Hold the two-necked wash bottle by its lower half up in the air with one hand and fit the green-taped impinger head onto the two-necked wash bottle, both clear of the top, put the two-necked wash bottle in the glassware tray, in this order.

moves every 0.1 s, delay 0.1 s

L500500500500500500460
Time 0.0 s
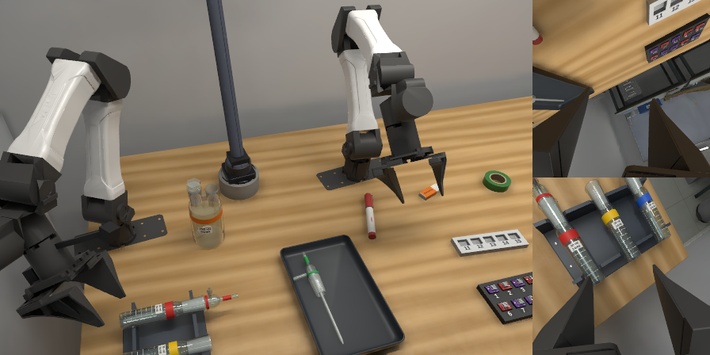C541 R438657349544579457490457410075 L583656410521576438586455475075

R504501508502495499500 L494502499501498503460
R510501521504488499500 L485506498502494507463
R518501537508480497500 L472510496503489512500
R524500552510473496500 L460514494504485517500
R530499563514467494500 L450517491504481520500
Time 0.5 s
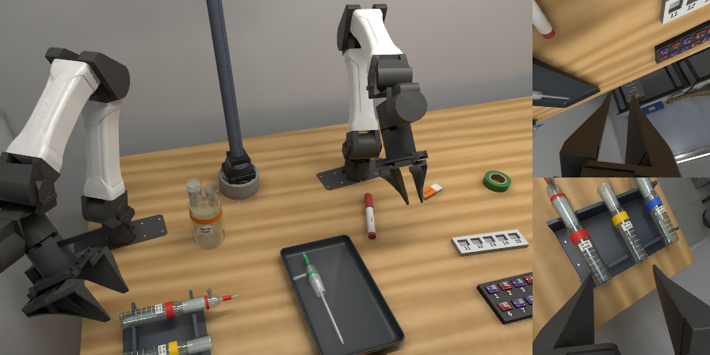C541 R440657353547580464498459409075 L577658408517578440588460475024

R535495572516463493500 L443519486504478522500
R537492577517460492500 L437520483504475522500
R536490580518459491500 L434521479503473522500
R533494580519461490500 L431520477501471521500
R529499577520463488500 L431520477501469519500
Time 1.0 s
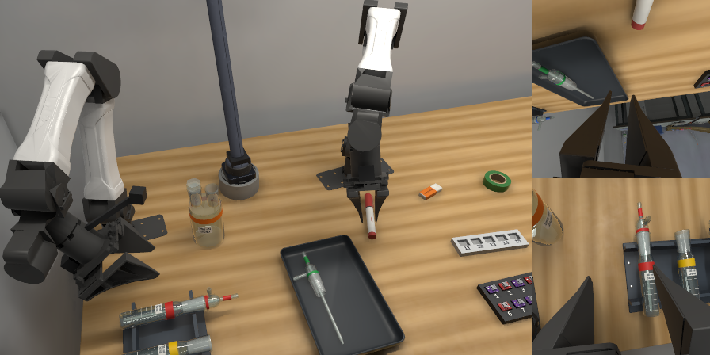C541 R453657377560580503537475410075 L555666403508586450598484488024

R523510568520467487500 L433519478500469517500
R518520557519472486500 L437518479500470514500
R513526544516478486500 L445515483500473511500
R509527533514484487500 L455512486499477508500
R507523520509490489500 L468509489499482506500
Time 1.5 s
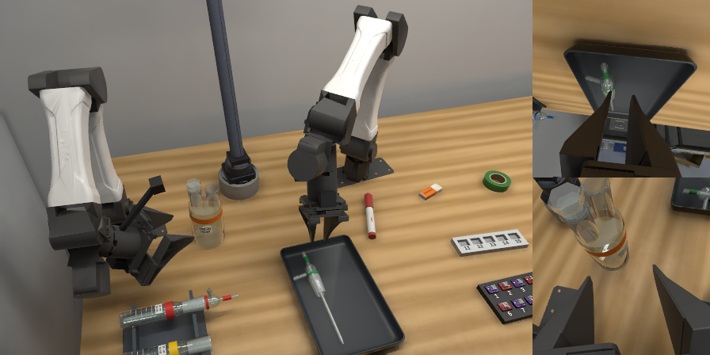C541 R460663401560564548567494426075 L531673397507590456599500515024

R505516511505495492500 L480506492
R504510504502498494500 L490503494499492502500
L495501496
hold
hold
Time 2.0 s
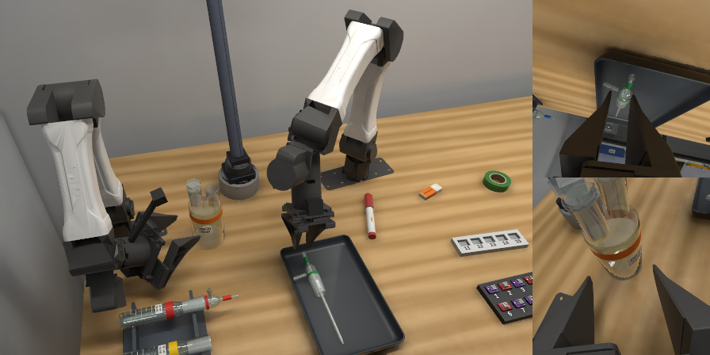C541 R461668405560556557571496429075 L524676396508590457597503526024

L500500498
R506502500498501499500 L503502498500498498500
R510503501 L506504498502498497500
R514504503 L508507498503498496500
R517505504499501499500 L509509498503498495500
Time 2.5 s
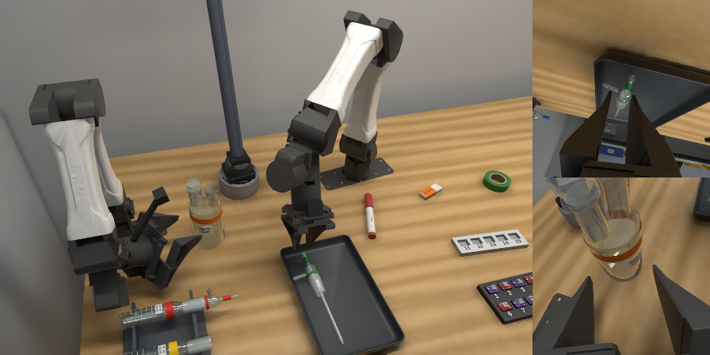C541 R462669406560556557572495431075 L524676395509590458596502527024

R520506507499500499500 L508511497
R521506508499499499500 L506512495
R522506510499499499500 L504513494
R521506510500498498500 L503514494
R518505510500498499500 L502514495
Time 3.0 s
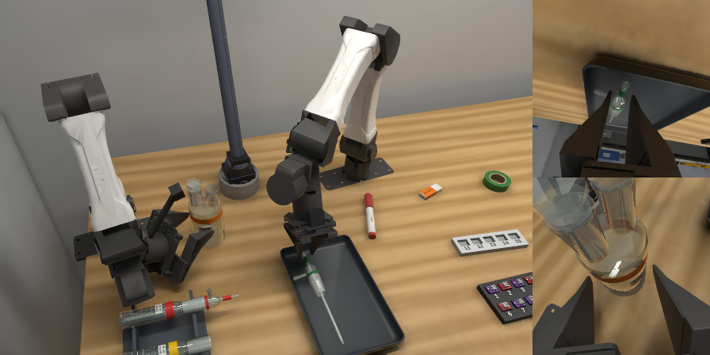C541 R468671411556557560575494435075 L526681394514591461596498529024

R514504508500498498500 L501513496
R510503506500499499500 L501509497499501499500
R506501504
R504500501 L501503497
R503499499501501499500
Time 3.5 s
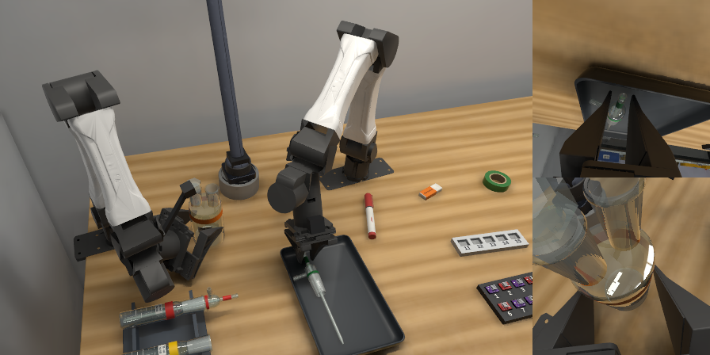C541 R471672415554556562578494438075 L527684394514591462596497529024

hold
R502499499501501499460 L501501498499500499476
R502498499500501499460
R502498499500501499460
R502499499500500499490
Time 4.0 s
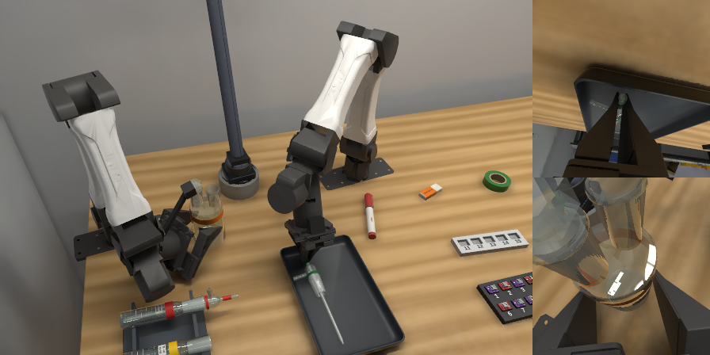C541 R471673415554556562578494438069 L527685394514591462596497529007

R502499500501500499490
R502499500501500499490
hold
R501498499500501499500
hold
hold
